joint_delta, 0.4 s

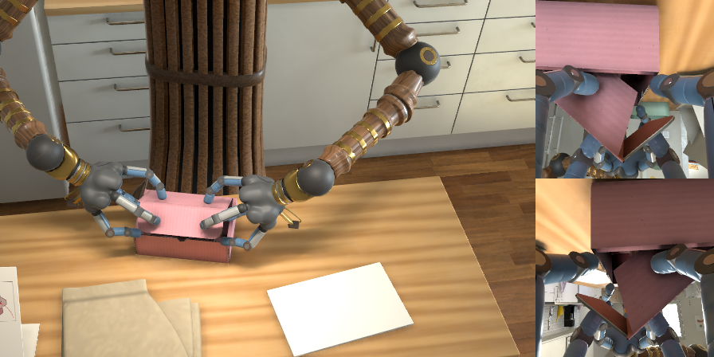R joints 62 52 -98 100 93 -60 -102, 613 -62 976, -1 77 -64, -66 48 58, 85, tips 0 -52 179, 52 0 179, 0 52 179, -52 0 179. L joints 62 61 -104 97 107 -57 -113, 617 111 975, -5 -76 -64, 69 44 -58, 84, tips 0 51 179, 52 0 179, 0 -53 179, -52 1 179. Torso joints 489. Base. Camera 1837 226 2365, -70 0 -71, -5 100 5

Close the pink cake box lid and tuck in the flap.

R543552479593442491572498t500500500i498502499m500499499r501500500 L458562487525454493610499t500503501i498499499m499502500r503501499 T499 B500500500
